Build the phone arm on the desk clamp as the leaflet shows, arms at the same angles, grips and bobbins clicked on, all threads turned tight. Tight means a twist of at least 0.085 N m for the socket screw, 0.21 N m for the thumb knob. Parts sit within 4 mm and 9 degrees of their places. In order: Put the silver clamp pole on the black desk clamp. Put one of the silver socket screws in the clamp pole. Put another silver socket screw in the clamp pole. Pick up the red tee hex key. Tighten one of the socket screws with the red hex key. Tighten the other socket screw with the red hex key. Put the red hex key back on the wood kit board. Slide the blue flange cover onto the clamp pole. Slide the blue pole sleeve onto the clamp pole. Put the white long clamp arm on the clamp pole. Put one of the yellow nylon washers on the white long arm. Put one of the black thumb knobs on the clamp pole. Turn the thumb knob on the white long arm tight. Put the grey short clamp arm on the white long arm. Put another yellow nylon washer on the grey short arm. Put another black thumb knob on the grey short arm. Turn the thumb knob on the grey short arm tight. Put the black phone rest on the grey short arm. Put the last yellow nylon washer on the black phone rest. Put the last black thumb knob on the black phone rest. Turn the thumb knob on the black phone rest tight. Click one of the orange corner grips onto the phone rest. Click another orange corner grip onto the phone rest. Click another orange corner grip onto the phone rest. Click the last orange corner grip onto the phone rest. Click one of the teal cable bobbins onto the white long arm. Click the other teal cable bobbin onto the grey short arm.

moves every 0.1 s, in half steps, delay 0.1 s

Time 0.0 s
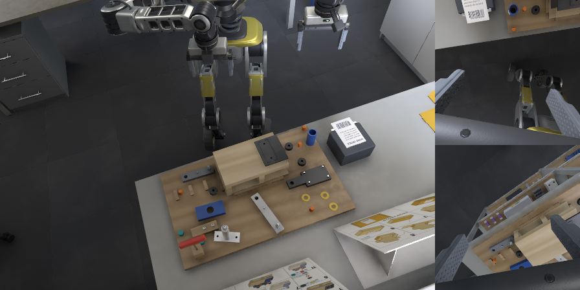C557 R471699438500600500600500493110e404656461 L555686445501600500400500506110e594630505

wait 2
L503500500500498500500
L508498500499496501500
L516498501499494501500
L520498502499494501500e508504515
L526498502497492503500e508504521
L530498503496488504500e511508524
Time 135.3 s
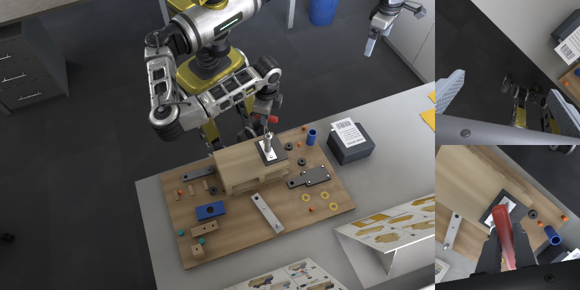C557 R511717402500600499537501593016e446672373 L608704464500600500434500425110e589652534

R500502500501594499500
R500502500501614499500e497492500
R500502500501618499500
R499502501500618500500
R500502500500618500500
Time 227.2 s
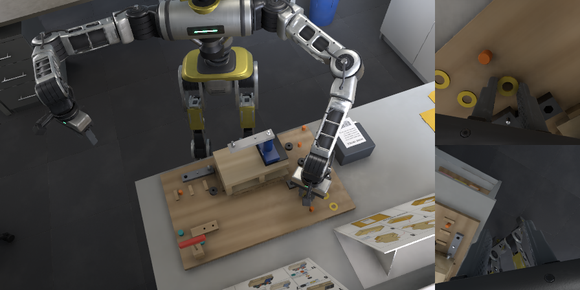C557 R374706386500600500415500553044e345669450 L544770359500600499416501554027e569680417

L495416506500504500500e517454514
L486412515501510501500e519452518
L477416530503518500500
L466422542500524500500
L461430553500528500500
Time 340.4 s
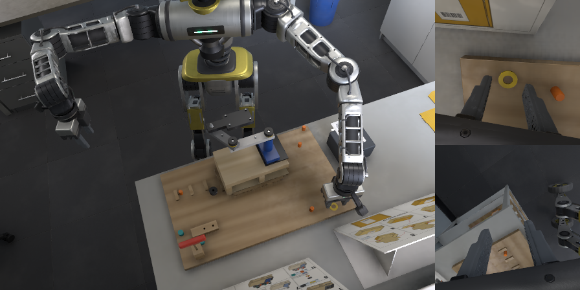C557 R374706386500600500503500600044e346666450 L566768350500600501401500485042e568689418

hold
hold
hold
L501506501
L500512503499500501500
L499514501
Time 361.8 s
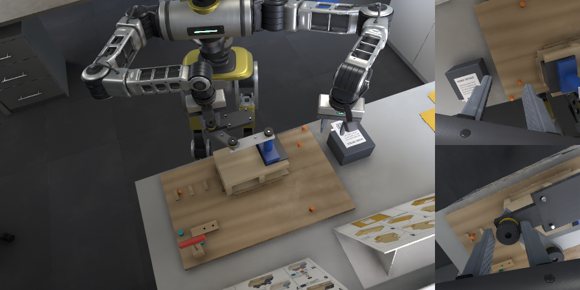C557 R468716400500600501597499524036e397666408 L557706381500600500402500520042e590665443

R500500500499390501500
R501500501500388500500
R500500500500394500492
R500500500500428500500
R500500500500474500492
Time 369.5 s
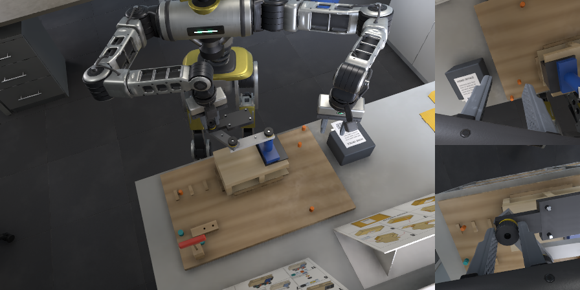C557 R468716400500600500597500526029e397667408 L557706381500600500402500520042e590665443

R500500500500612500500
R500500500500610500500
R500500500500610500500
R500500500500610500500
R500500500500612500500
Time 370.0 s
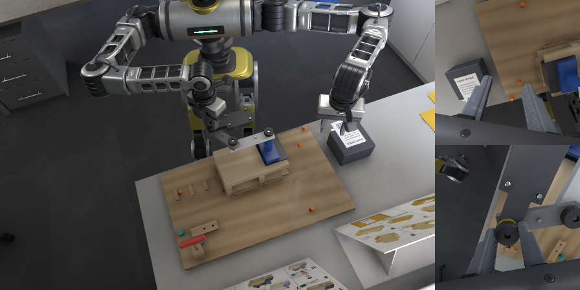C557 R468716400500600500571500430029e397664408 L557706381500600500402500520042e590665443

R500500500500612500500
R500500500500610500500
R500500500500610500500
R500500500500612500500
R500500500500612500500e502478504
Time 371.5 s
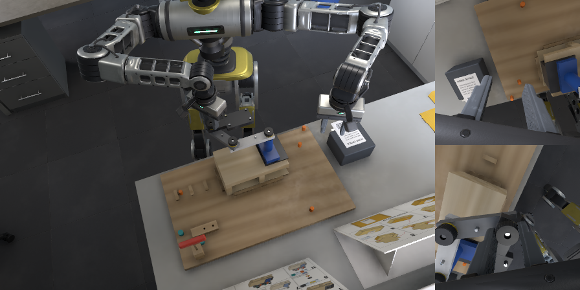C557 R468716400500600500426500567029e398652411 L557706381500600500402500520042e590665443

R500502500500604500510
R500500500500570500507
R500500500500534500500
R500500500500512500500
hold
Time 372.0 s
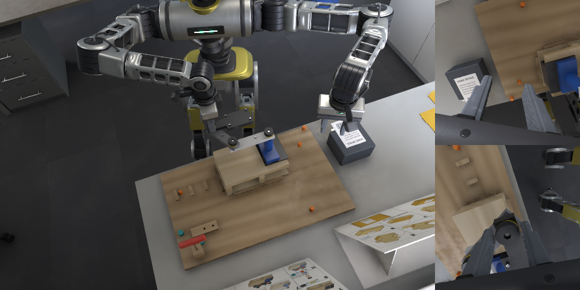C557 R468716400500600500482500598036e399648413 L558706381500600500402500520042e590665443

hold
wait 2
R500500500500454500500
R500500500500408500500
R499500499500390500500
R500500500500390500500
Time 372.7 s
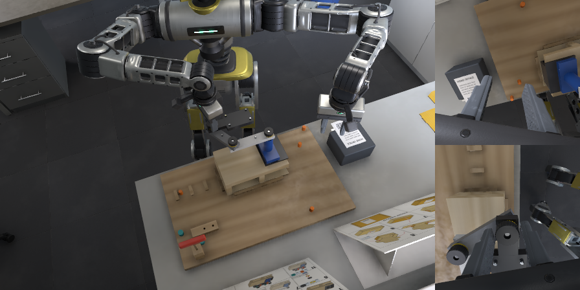C557 R468716400500600500442500582036e398650412 L557706381500600500402500520042e590665443

R500500500500390500500
R500500500500388500500
R500500500500388500500
R500500500500390500500
R500500500500390500500e497510497
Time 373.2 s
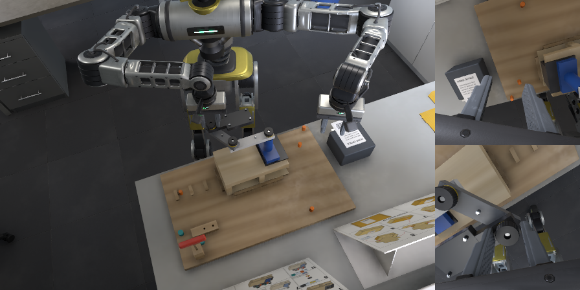C557 R468716400500600500400500502036e397656410 L557706381500600500402500520042e590665443

R500500500500390500500
R500500500500388500500
R500502500500388500500
R500500500500390500500
R500500500500390500500
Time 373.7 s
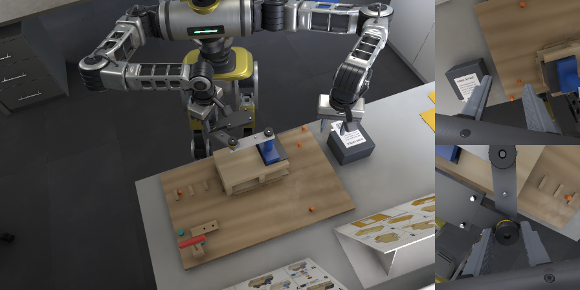C557 R468716400500600500456500410036e397659409 L557706381500600500402500520042e590665443

R500500500500390500500
R500500500500390500500
R500500500500388500500
R500500500500388500500
R500500500501390501500
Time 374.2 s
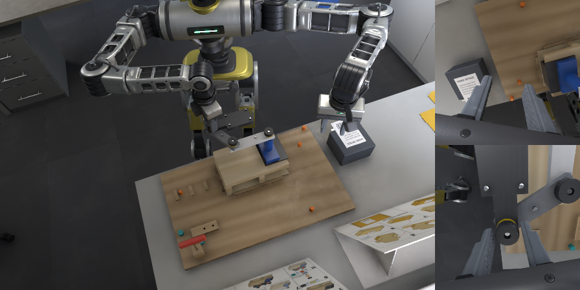C557 R468716400500600500555500416036e397664408 L557706381500600500402500520042e590665443

R500500500501390501500e501506499
R500500500500390500500
R500500500500388500500
R500500500500388500500
R500500500500390500500
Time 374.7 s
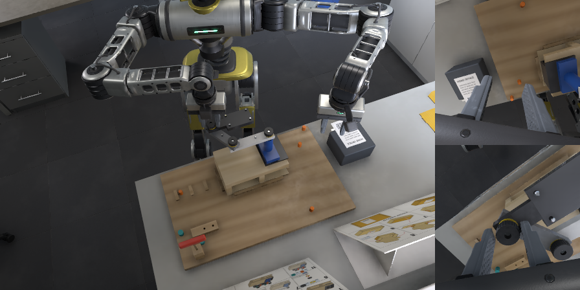C557 R468716400500600500600500494036e397666408 L557706381500600500402500520042e590665443

R500500500500390500500
R500500500500390500500
R500502500500388500500
R500500500500394500492
R500500500500430500500
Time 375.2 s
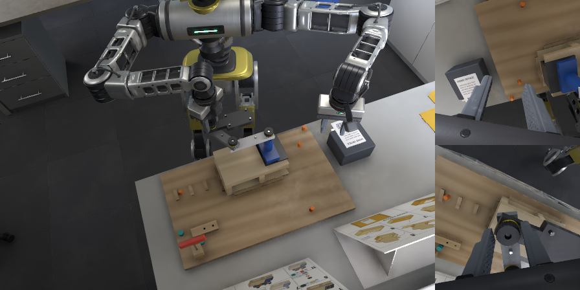C557 R468716400500600500548500588035e397669408 L557706381500600500402500520042e590665443

R500500500500474500492
R500500500500534500500e499490501
R500500500500584500500
R500500500500608500500
R500500500500612500500
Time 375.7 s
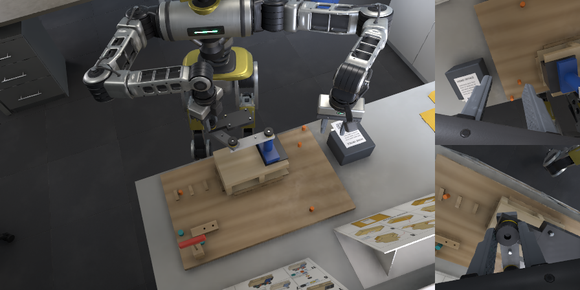C557 R468716400500600500563500577029e397668408 L558706381500600500402500520042e590665443

R500500500500610500500
R500500500500610500500
R500500500500612500500
R500500500500612500500
R500500500500610500500e501486501
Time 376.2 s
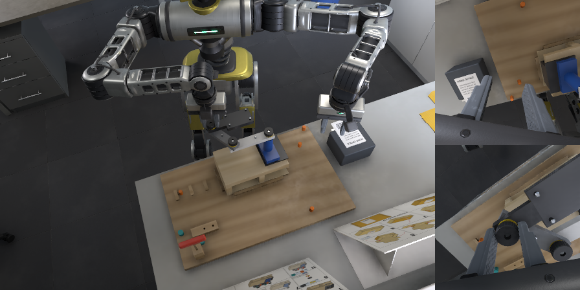C557 R468716400500600500599500485029e397667408 L557706381500600500402500520042e590665443

R500500500500610500500
R500500500500612500500
R500500500500612500500
R500500500500610500500
R500500500500610500500
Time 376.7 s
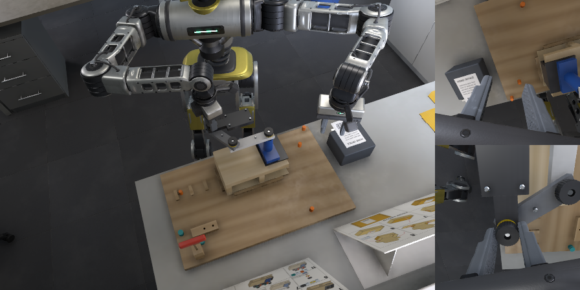C557 R468716400500600500537500407029e397664408 L557706381500600500402500520042e590665443

R500500500500612500500e500484503
R500500500500612500500
R500500500500610500500
R499500501500610500500
R499500501500610500500
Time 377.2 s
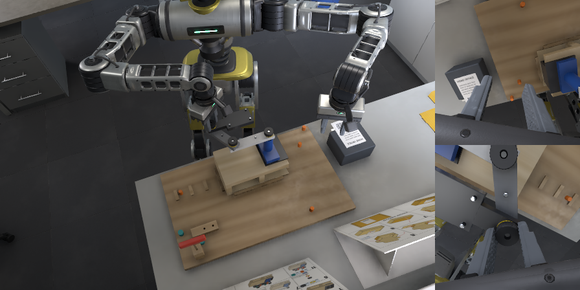C557 R468716400500600500440500420029e397660409 L557706381500600500402500520042e590665443

R499500501500610500500e500476506
R499500501500612500500
R499500501500612500500
R500500500500610500500
R500500500500610500500
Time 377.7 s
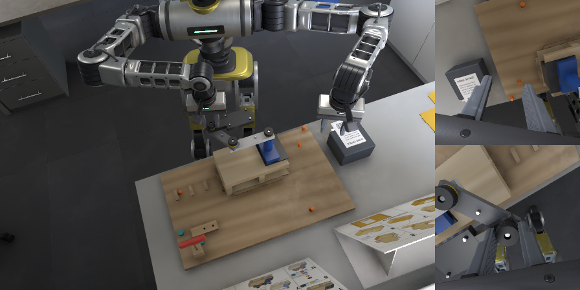C557 R468717400500600500400500501029e397655410 L558706381500600500402500520042e590665443

R501500501500612500500
R501500501500612500500
R501500501500610500500
R501500501500604500510
R500500500500570500507
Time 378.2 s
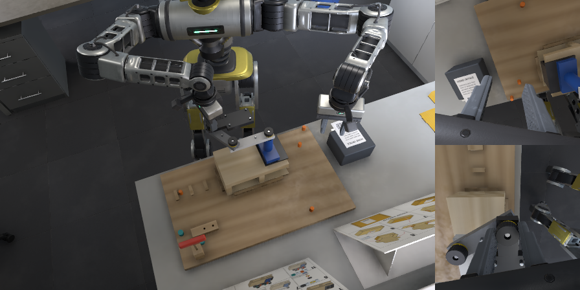C557 R468717400500600500458500591029e398651411 L557706381500600500402500520042e590665443

R500500500500534500500
hold
hold
hold
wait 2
R500500500500454500500
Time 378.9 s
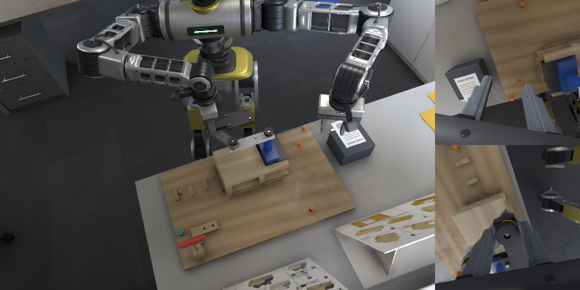C557 R468717400500600500481500598036e398649412 L557706381500600500402500520042e590665443

R500500500500408500500
R500500500500392500500
R500500500500390500500
R500500500499388501500e497512497
R500500500500390500500
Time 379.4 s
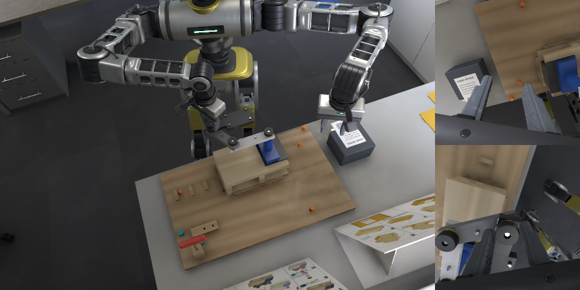C557 R468716400500600500420500560036e397653411 L557706381500600500402500520042e590665443

R500500500500390500500
R499500499499390499500
R500500500500388500500
R500500500500388500500
R500502500500390500500
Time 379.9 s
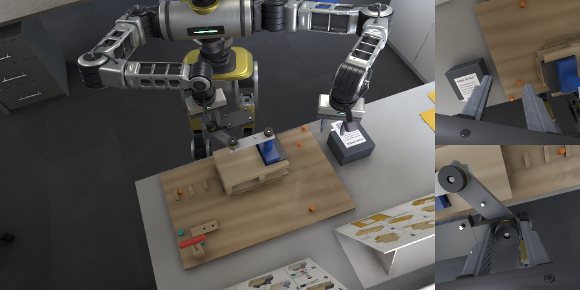C557 R468716400500600500408500462036e397658410 L557706381500600500402500520042e590665443

R500500500500390500500
R500500500500388500500e499506499
R500500500500388500500
R500500500500390500500
R500500500500390500500
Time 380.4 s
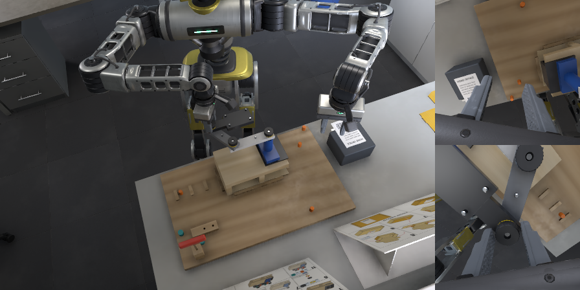C557 R468717400500600500476500403036e396661409 L557706381500600500402500520042e590665443

R500500500500390500500
R500500500500390500500
R500500500500388500500
R500500500500388500500
R501500501500390500500
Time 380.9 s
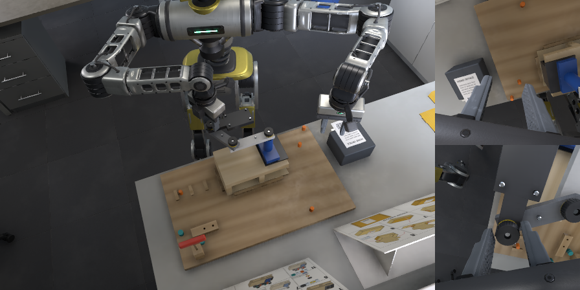C557 R468717400500600500578500437036e397665408 L557706381500600500402500520042e590665443

R500500500500390500500
R500500500500388500500
R500500500500388500500e500500500
R500502500500390500500
R500500500500390500500
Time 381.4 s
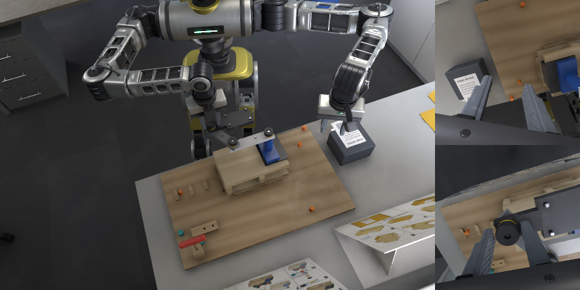C557 R468716400500600500597500525036e397667408 L557706381500600500402500520042e590665443

R500500500500390500500
R500500500499396501492
R500500500499428501500
R500500500500474500492
R500500500500534500500
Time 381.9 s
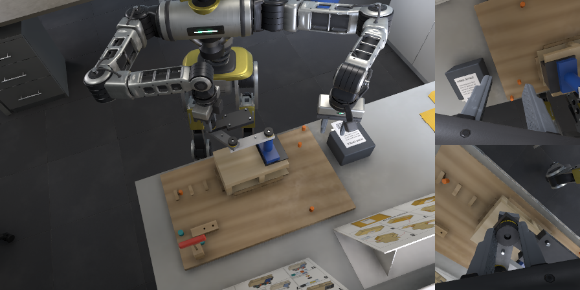C557 R468717400499600500529500596029e397669408 L557706381500600500402500520042e590665443

R500500500500584500500
R500500500500608500500
R500500500500612500500
R500500500500610500500
R500500500500610500500
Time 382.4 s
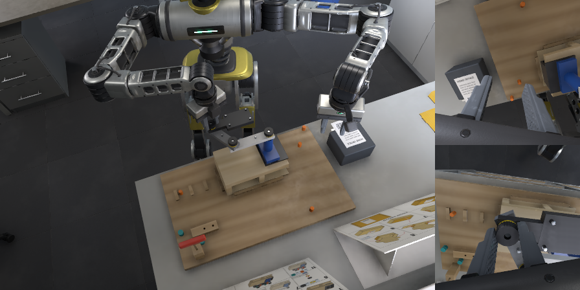C557 R468717400499600500578500563028e397668408 L557706381500600500402500520042e590665443

R500500500500612500500e499488501
R500500500500612500500
R500500500500610500500
R500500500500610500500
R500500500500612500500
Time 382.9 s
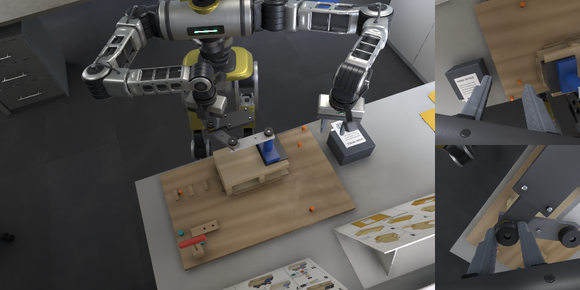C557 R468717400500600501594500465028e397666408 L557706381500600500402500520042e590665443

R500500500500612500500e497484503
R500500500500612500500
R500500500500610500500
R500500500500610500500
R500500500500612500500
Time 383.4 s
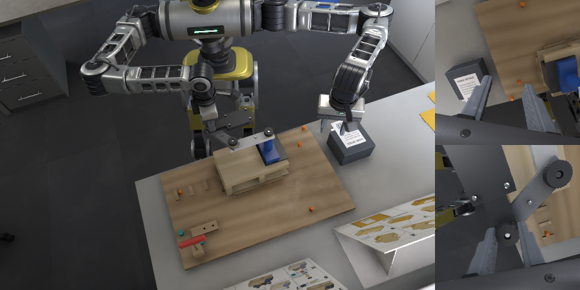C557 R468717400501600500508500400028e397663409 L557706381500600500402500520042e590665443

R500500500500612500500
R500500500500610500500
R500500500499610501500e502478504
R500500500499612501500
R500500500500612500500
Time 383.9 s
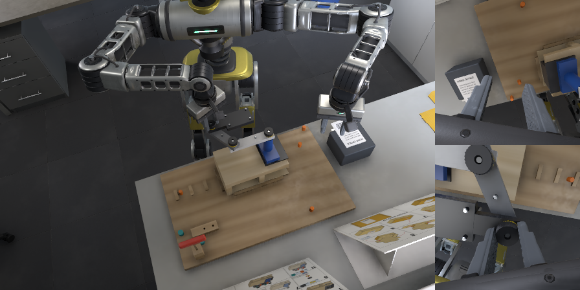C557 R468717400501600500418500442028e397659409 L557706381500600500402500520042e590665443

R500500500500606500500
R500500500500588500500
R500500500500568500500
R500500500500558500500
R500500500500552500500
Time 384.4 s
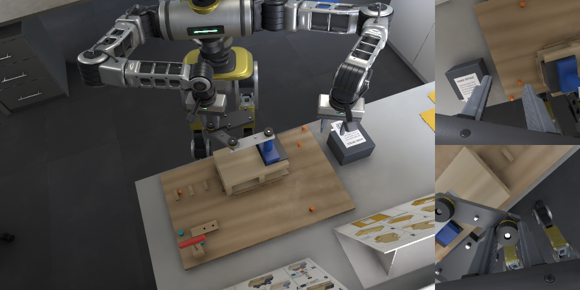C557 R468717400500600500403501525028e397655410 L557706381500600500402500520042e590665443

R500500500500534500500
hold
hold
R500500500500520500500
R500500500500540500500
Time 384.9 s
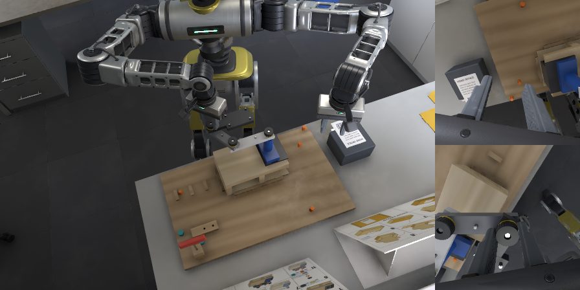C557 R468717400500600499412501548028e397654410 L557706381500600500402500520042e590665443

R500500500500548500500
R500500500500548500500e504484504
R500500500500548500500
R500500500500550500500
R500500500500550500500
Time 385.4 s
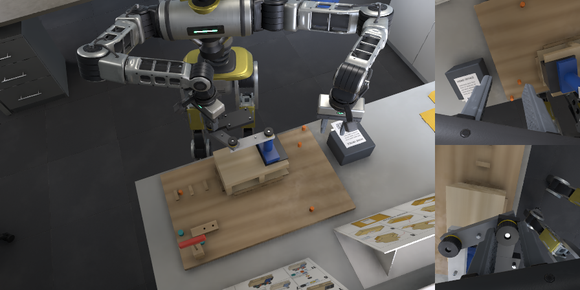C557 R468717400500600499437500578028e398652411 L557706381500600500402500520042e590664443

R500500500500546500500
R500500500500530500500
hold
hold
R500500500500502500513
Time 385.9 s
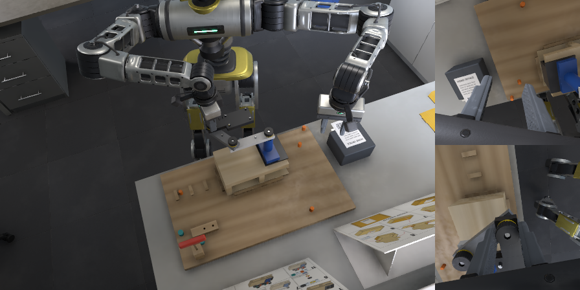C557 R468717400500600499464500593029e398650412 L557706381500600500402500520042e590664443

hold
hold
hold
R500498500
R500486500
R499470499
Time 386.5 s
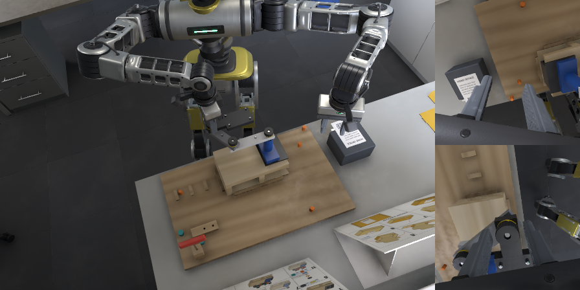C557 R468717400500600499464500593042e398650412 L557706381500600500402500520042e590664443

R494462495500500503500
R490464488499500504492
R479488475497502509500
R466518463496502513492
R458548452495502514494
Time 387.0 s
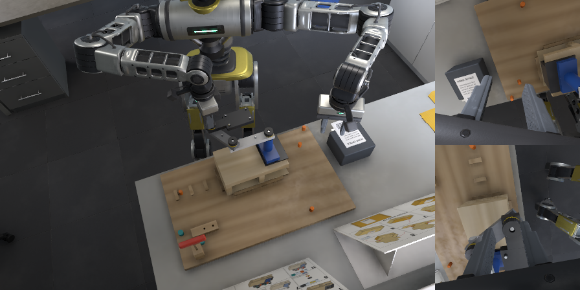C557 R466709397496600498465500594034e398647413 L558706381500600500402500520042e590664443

R453566448495504517500
R452574446493504519500
R450574445492502520500
R452574443492502517500
R452572443492504517500
